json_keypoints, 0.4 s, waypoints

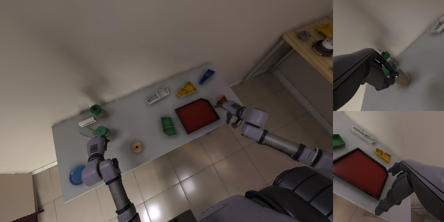R 316 -442 147, 0 0 -100, 100 0 0, 96, tips 15 -12 123, 26 105 124, 5 106 125, -16 106 122, -40 102 103. L 458 242 141, 33 4 -94, -94 13 -32, 7, tips 16 -31 124, 22 -62 125, 5 -45 63, -12 -43 56, -28 -41 51. Base. Camera 211 -24 895, 33 -15 -93, -43 -90 0
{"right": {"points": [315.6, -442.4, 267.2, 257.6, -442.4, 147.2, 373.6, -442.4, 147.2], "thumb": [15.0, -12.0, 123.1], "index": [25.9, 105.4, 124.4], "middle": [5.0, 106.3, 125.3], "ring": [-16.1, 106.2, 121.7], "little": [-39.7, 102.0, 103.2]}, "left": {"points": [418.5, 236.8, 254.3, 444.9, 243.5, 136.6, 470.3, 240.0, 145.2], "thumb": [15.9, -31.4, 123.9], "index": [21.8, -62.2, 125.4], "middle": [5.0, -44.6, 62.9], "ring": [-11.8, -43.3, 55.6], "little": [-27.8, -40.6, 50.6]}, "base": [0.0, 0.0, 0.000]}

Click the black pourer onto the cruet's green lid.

{"right": {"points": [315.5, -442.7, 267.4, 257.5, -442.7, 147.4, 373.5, -442.7, 147.4]}, "left": {"points": [424.8, 220.2, 272.1, 468.9, 244.8, 162.7, 486.0, 237.3, 169.8], "thumb": [23.4, -64.0, 108.6], "index": [18.8, -29.9, 109.1], "middle": [5.0, -44.7, 62.9], "ring": [-11.6, -43.4, 55.6], "little": [-27.4, -39.8, 51.4]}, "base": [-0.1, -0.6, 0.000]}
